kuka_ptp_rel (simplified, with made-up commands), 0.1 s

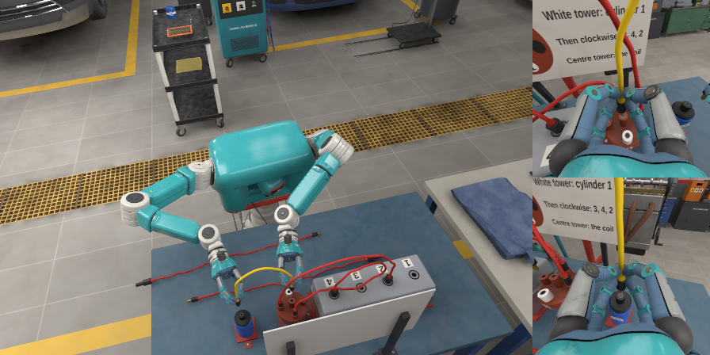R joints 108 77 -88 112 -152 46 41, 652 -242 212, 97 17 -20, -1 -74 -67, 10, tips 0 -9 119, 10 0 120, 0 15 122, -14 0 122. L joints 138 23 -116 79 -133 45 63, 662 -75 221, 94 -25 -23, -4 -75 66, 12, tips 0 10 120, 10 0 120, 0 -15 122, -14 0 122. Torso joints 256. Base. Camera 1148 -230 1213, -68 15 -72, 28 96 -6

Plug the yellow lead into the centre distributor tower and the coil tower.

R: PTP_REL {A1 -0.61, A2 -0.81, A3 0.24, A4 -0.76, A5 -0.95, A6 0.31, A7 0.72}
R: GRIP(0.0)
L: PTP_REL {A1 -0.66, A2 -0.63, A3 0.05, A4 -1.05, A5 -0.73, A6 0.29, A7 0.61}
L: GRIP(0.0)
